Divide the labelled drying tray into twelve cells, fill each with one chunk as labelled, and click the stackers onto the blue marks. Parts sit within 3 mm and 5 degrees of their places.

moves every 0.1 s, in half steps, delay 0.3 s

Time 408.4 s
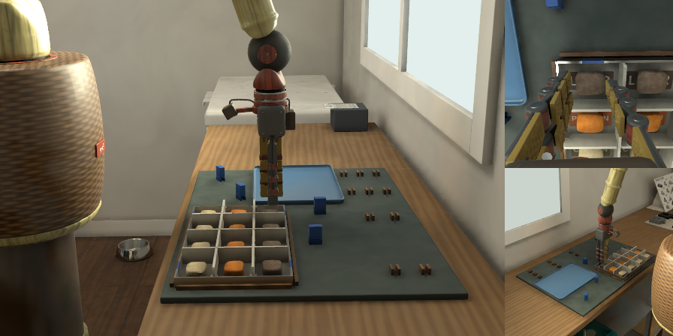C516 R510600562502600500503500400036e463438568

R553514519501496498500
R523508508
hold
hold
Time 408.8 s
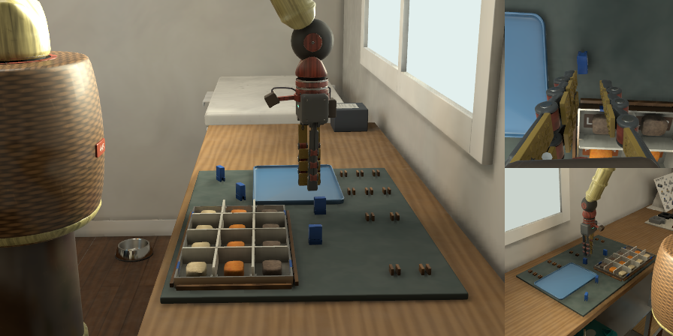C516 R531598569500600500508500400026e470444573

hold
hold
hold
R501498498
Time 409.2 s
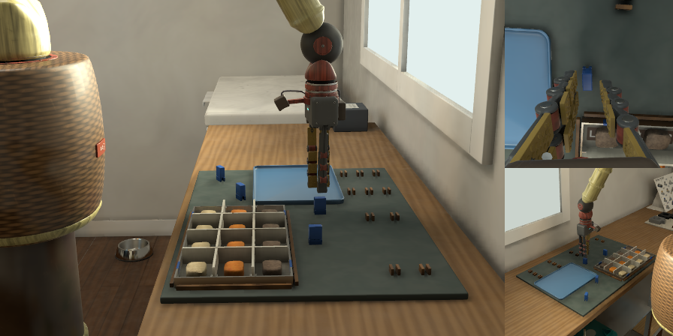C516 R534600571501600500509500400026e471446573

hold
hold
hold
R497518501500502500500
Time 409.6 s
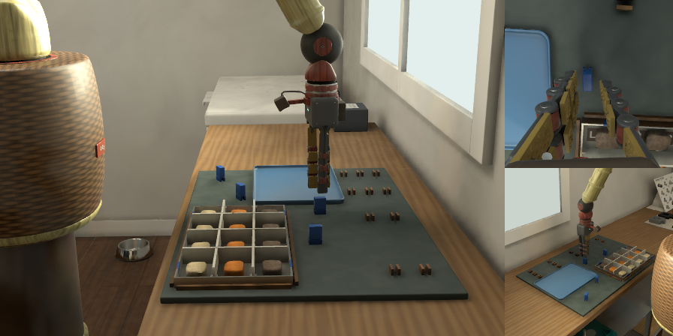C516 R534600571501600500509500400026e471447573

R497538501500504500500
R496542500
R498528499500502500474
R496512498
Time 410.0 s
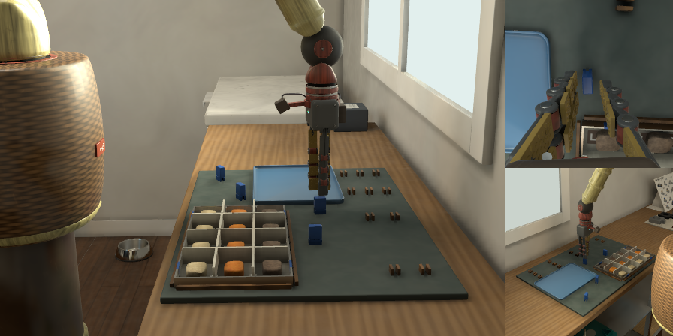C516 R534603571501600500508500400026e472448573

R496502498
hold
hold
hold
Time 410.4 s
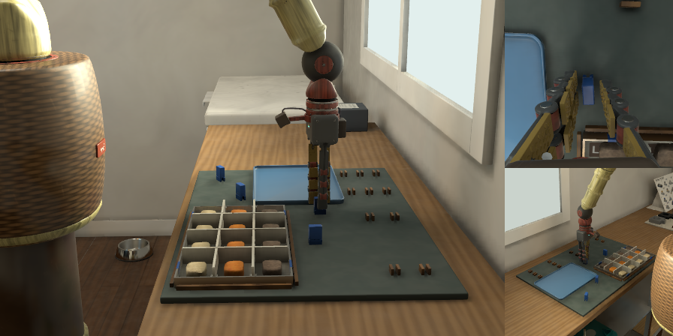C516 R534609571501600500507500400026e474453574

hold
hold
hold
hold
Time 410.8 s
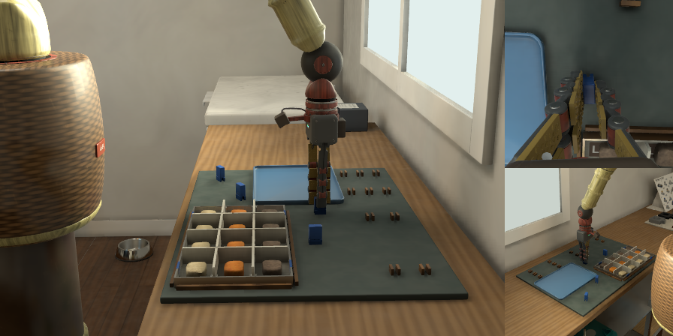C516 R534608571501600500507500400013e474454574

hold
R496496498
hold
R496496498
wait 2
R496474498500498500500
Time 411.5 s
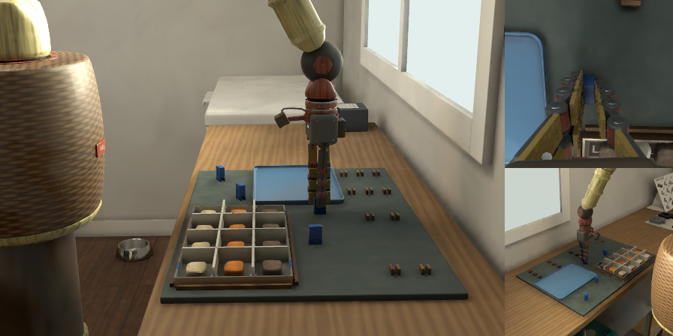C516 R534608571501600500507500400012e474453574

R496454498500494500500
R499452497500482500500
R493466497500468500500
R492476494500462500500
R488480493500462500500
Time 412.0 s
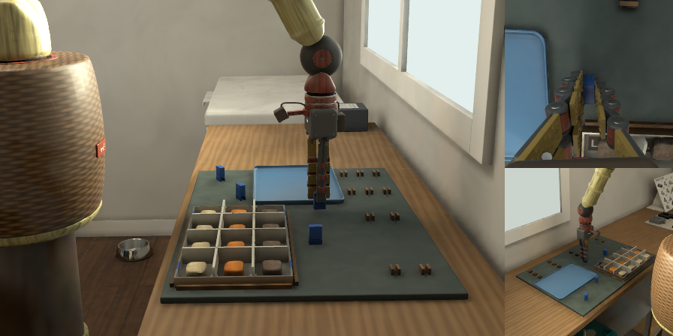C516 R534604571501600500509500400012e472449574

R485482489502462501500
R483484488502462501500
R481486489499462502500
R479488489499462502500
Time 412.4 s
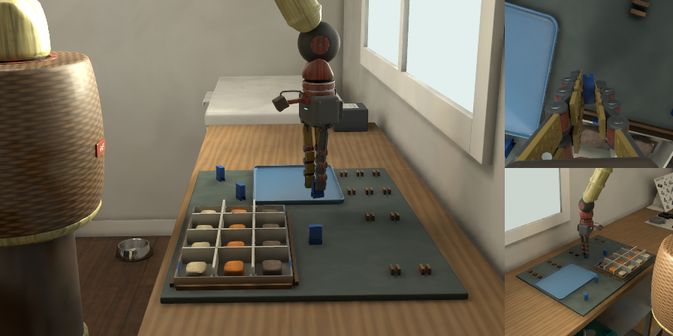C516 R532599570501600500534500406012e470445573

R477492488500462500500
R478494486500462500500
R478496486500462500500
R479496489500462500500
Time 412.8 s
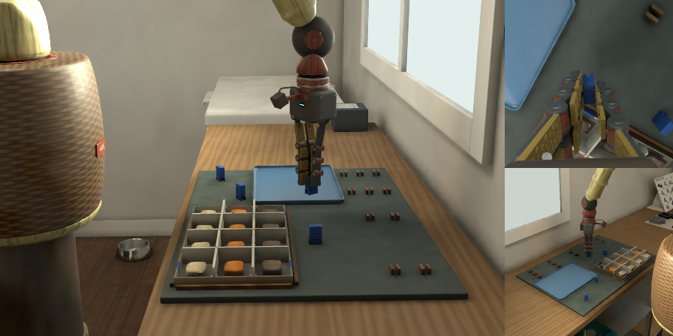C516 R529596568500600500559500419012e468442572

R479498489500462500500
R479496489500462500500
R479496489500462500500
R480496487500462500500
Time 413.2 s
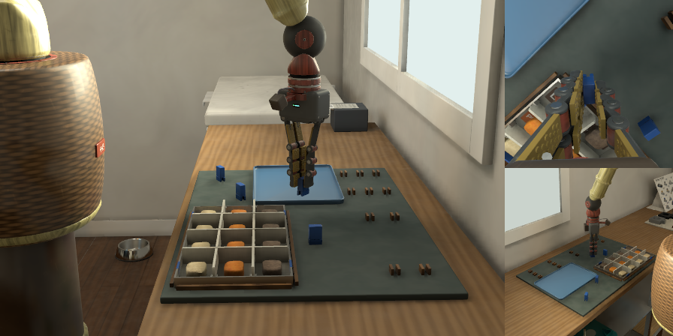C516 R524596566500600500579500439012e467440570

R478500486499462502500
R477500488500462500500
R479500489500462500500
R479502489500464500500
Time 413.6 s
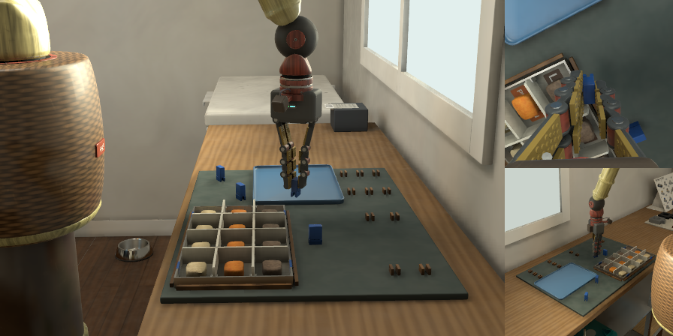C516 R520596563500600500593500464012e465438569

R482512490500472500500
R487522494500482500500
R493518497
hold
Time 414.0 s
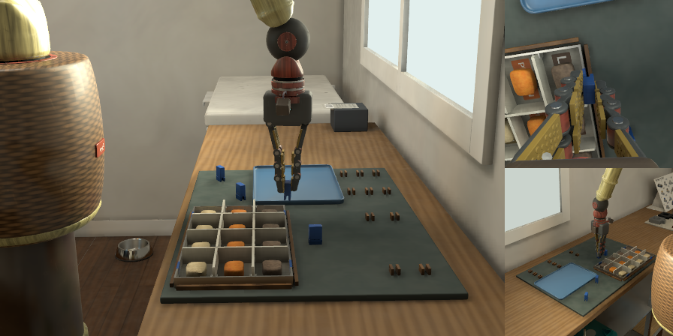C516 R516597561500600500600500491012e464438567

hold
hold
hold
hold
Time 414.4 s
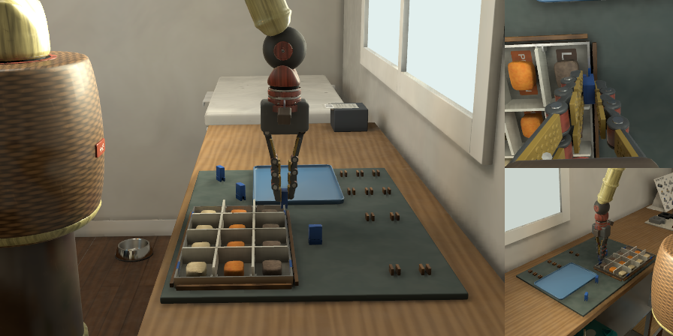C516 R515601560500600500600500499012e465440567

R500508500
R499518502
R499518502
R500514500
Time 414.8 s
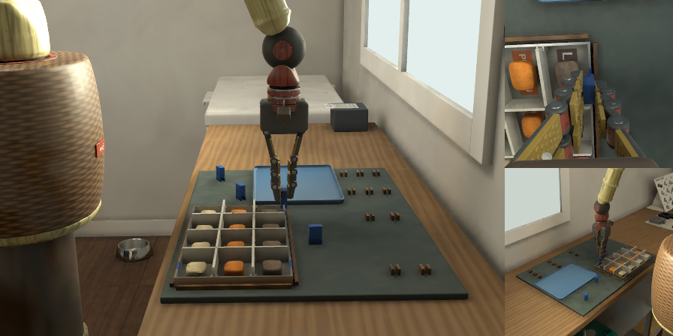C516 R515600560500600500600500499012e465440567

R498512499
R496516500
R496520500
R496522498
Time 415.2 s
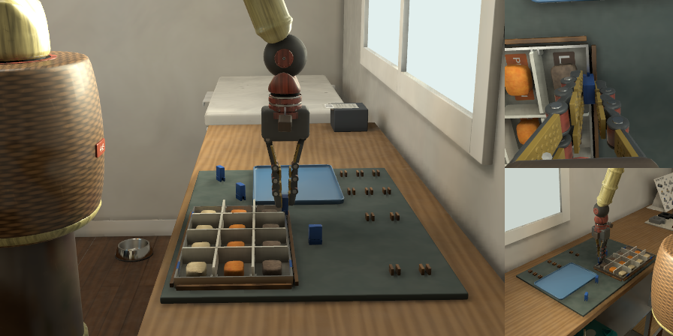C516 R515604561500600500600500499012e467443567

R496524498
R496522498
R496508498
R496492500
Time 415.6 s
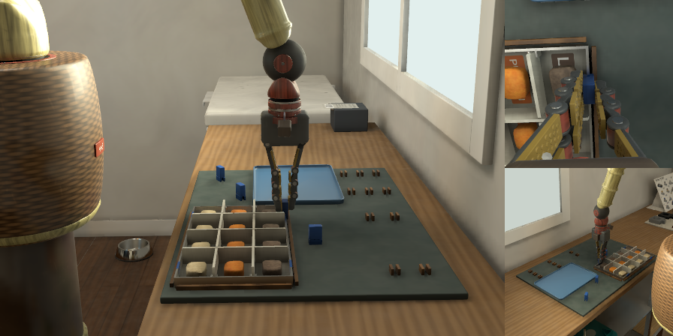C516 R515606561501600500600499499012e468445567

R496486500
R496484498
R496482498
hold
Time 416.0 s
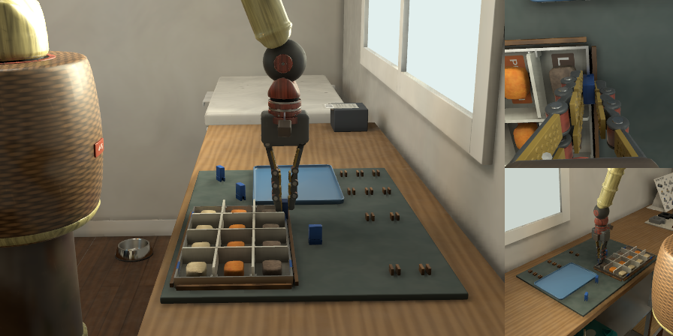C516 R515606561500600500600500499012e467445567

hold
hold
R500500500
R498506499499500502514
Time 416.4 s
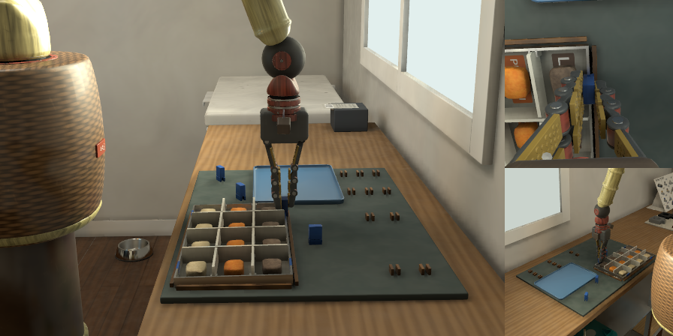C516 R515605561501600500600499499012e466443566

hold
hold
hold
hold
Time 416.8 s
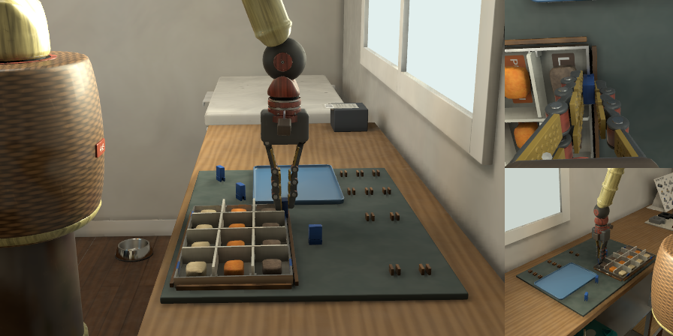C516 R515606561500600500600500499012e467444567

hold
R498494499
R496470505500496500500
R489448515500492500500
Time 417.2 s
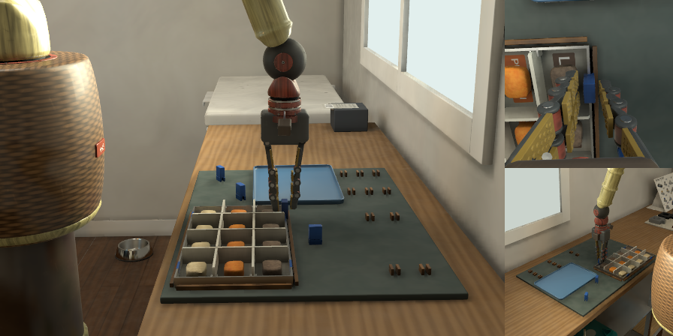C516 R515606561500600500600500499026e467444567

R470452544501480498500
R448472575500468500500
R438488593500462500500
R439496596502462501500
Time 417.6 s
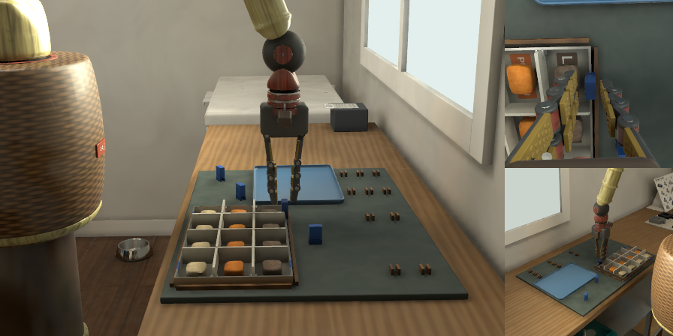C516 R514601562500600500600500502026e465440568

R438500593502462501500
R442500588502462501500
R450506570502470501500
R466512548503480499500
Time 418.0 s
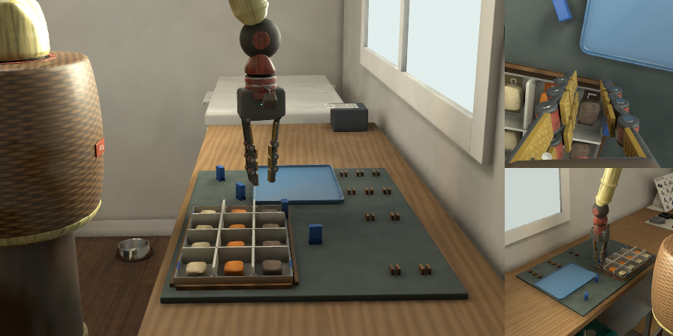C516 R503597580501600499596499527026e460433579

R482510522
hold
R499498497502500501500
hold
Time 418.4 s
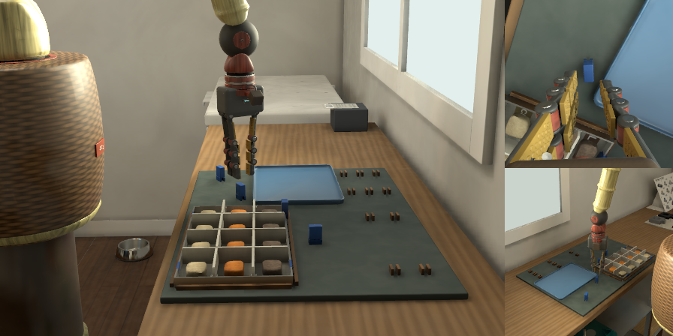C516 R493599596501600500588499548026e457433590

R498496499500500500500
R498496499
hold
R498502499
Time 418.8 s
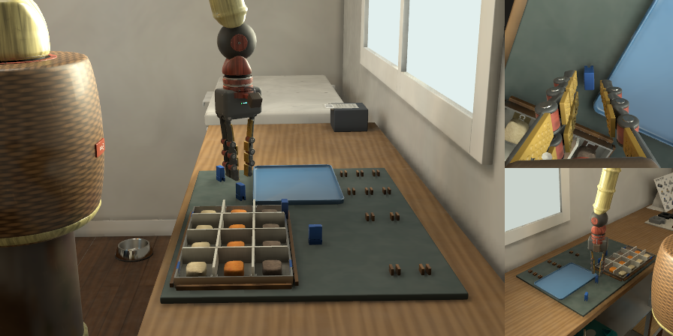C516 R492600596501600500587499549026e457433591

R498518499500502500500
R497536501500506500500
R497538501
R498528499500502500474
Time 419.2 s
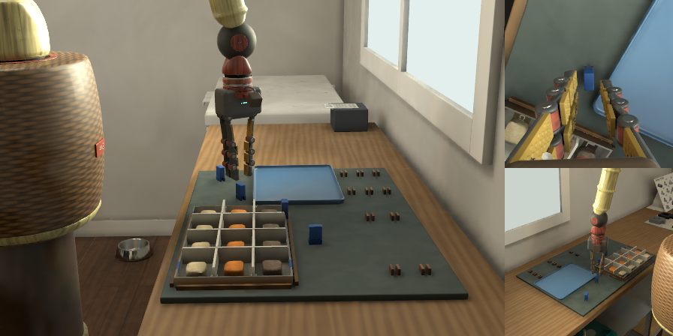C516 R492600597501600500587499549026e457433591

R499514497
hold
R498498499
hold
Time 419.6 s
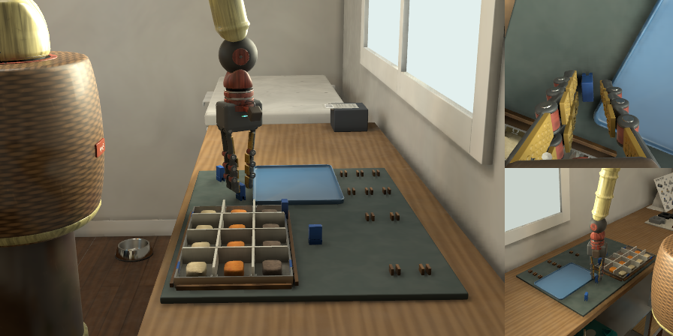C516 R493608597500600500589500546026e461440592

hold
hold
hold
hold
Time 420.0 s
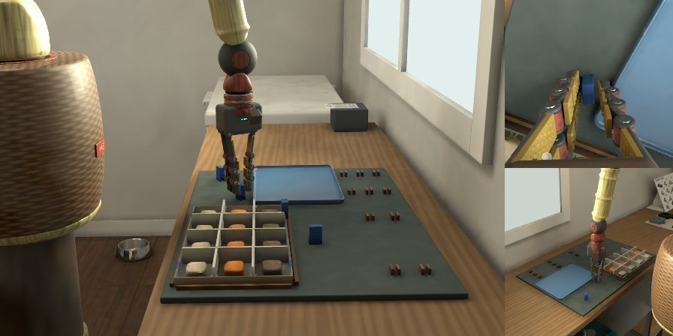C516 R492609597500600500589500546018e461441592

R497470497
R494442493501504498500
R483430473500514500500
R465436450499524502500
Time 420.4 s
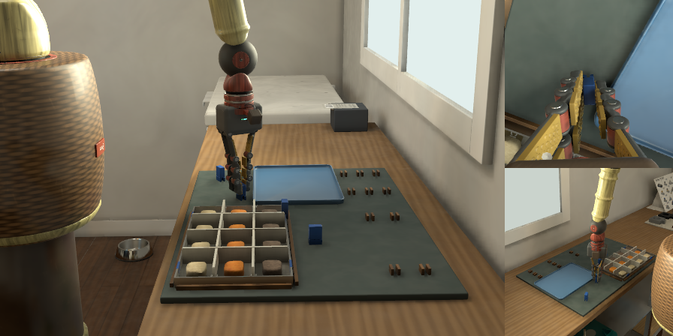C516 R492609597500600500589500546012e461441592

R453460427499530502500
R445484415500532500500
R441498411499532502500
R440498413499530502500
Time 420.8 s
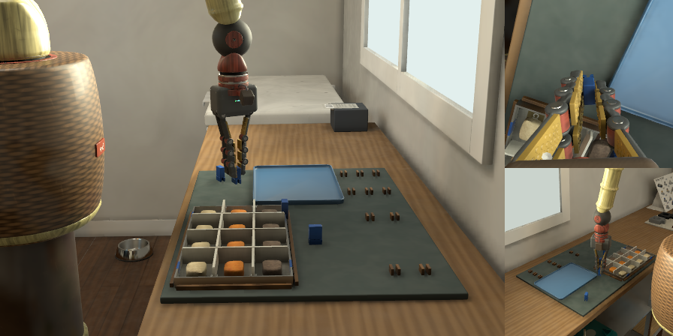C516 R489597592501600500593499538012e454429587

R439502415499530502500
R442508418499530502500
R459522443497522501500
R478534471497512501500
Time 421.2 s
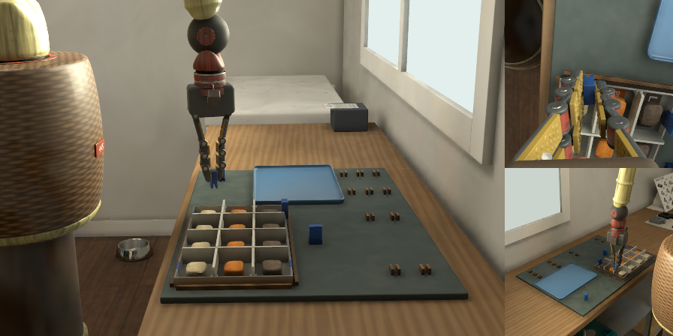C516 R477595574500600501599499515012e450425575

R491528492
R499508497
hold
R496496500501500498500
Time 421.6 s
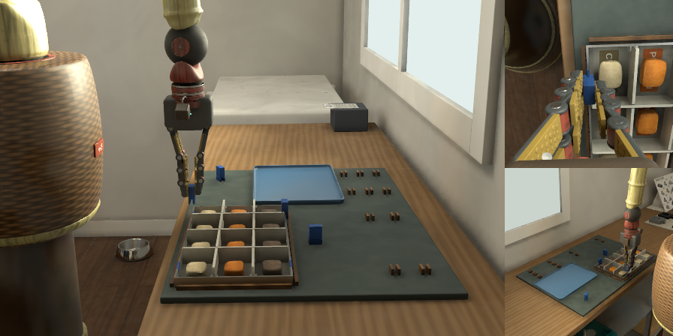C516 R468600561500600500600500499012e450429565

hold
hold
R499508497
R497516497
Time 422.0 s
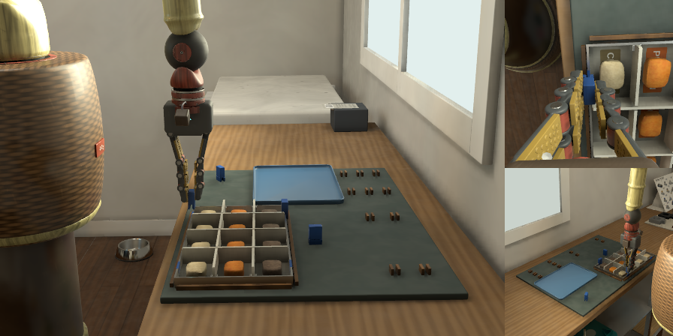C516 R468601561500600500600500499012e451430564

R496518498
R498514499
R498514499
R496518500
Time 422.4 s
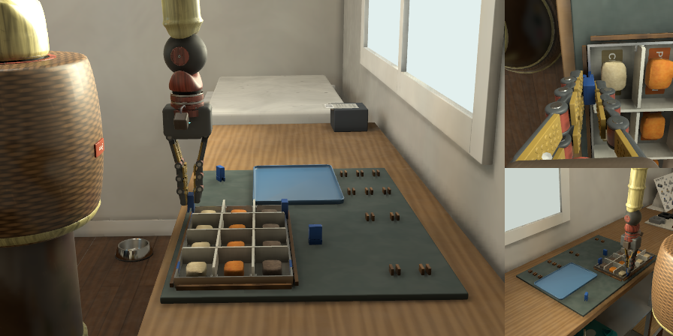C516 R468603561500600500600500499012e452432564

R496520500
R496522500
R496524500
R496522500
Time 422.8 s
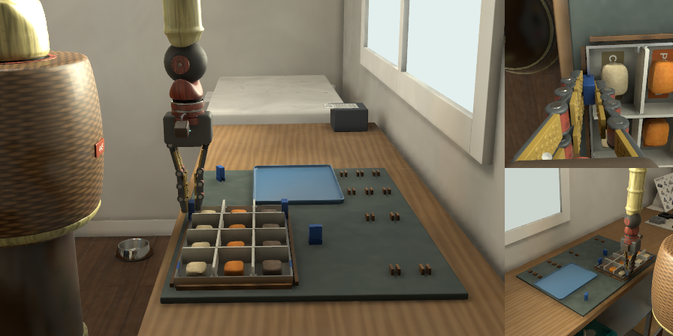C516 R468607561500600500600500499012e454435563

R496508500
R496494500
R496488500
R496484500
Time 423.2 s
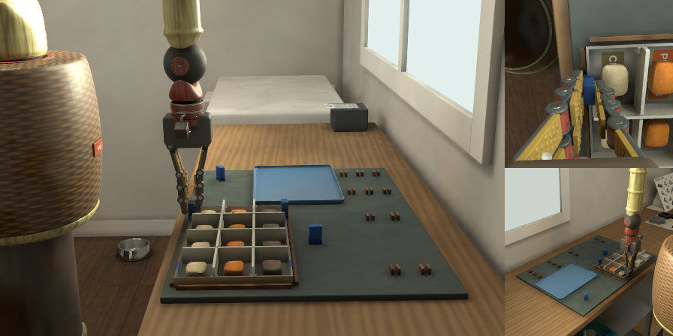C516 R468607561501600500600499499012e454436563

hold
hold
hold
R498498499
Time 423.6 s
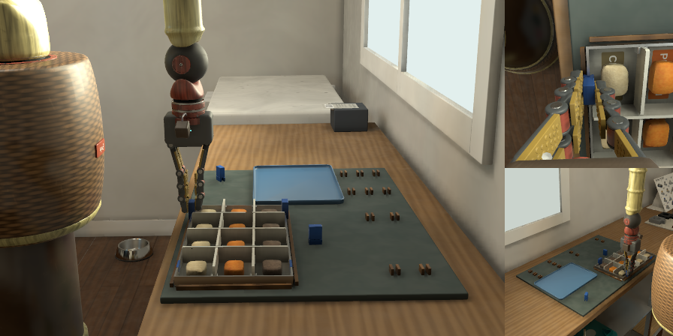C516 R468606561500600500600500499012e454434564

R498504499500500500514
hold
R498498499
hold
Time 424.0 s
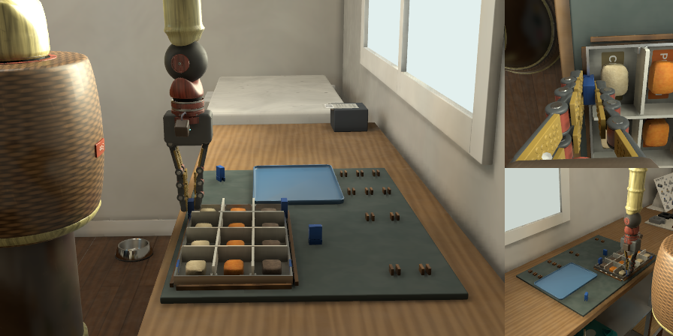C516 R468606561500600500600500499012e454434564

hold
hold
R498494499
R497470501
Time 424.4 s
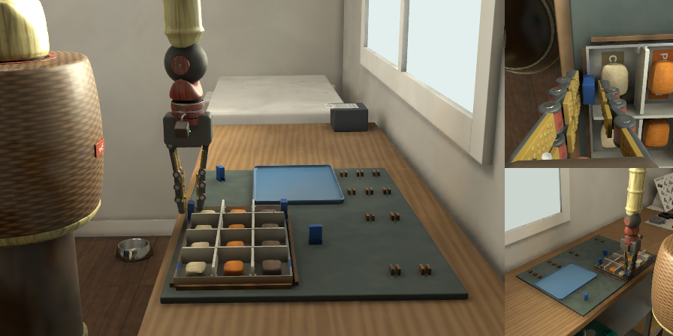C516 R468607561500600500600500499026e454435563

R500448511500498500500
R507452544501490498500
R511470581500484500500
R514486602500482500500
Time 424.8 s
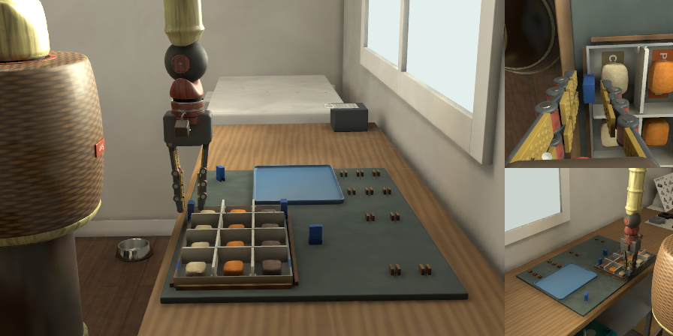C516 R468605561499600500600501499026e453433564

R517494607500480500500
R515498607500480500500
R514498604503480499500
R514498602503480499500
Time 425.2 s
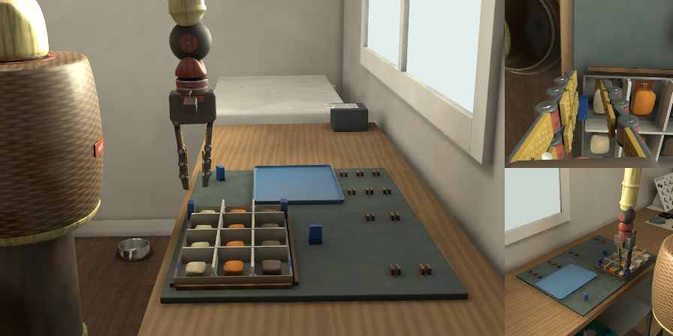C516 R470598575500600500600500509026e450427576

R514498602503480499500
R516498605503480499500
R516498605503482499500
R514498604502482501500
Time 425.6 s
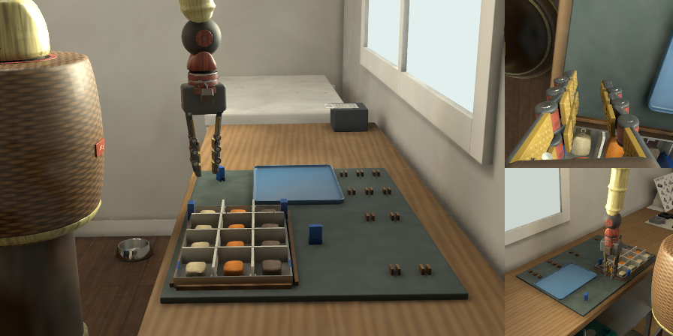C516 R474598598500600499597500523026e451427593

R513500600502482501500
R510508578503484499500
R507514553503490499500
R500510524
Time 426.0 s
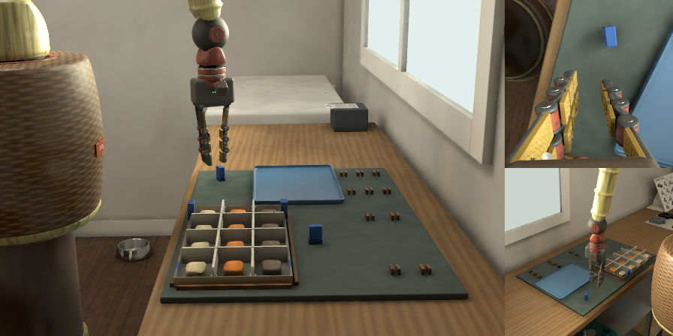C516 R477598620500600499593500536026e449429609

R501502507
hold
hold
R497518497500498500500
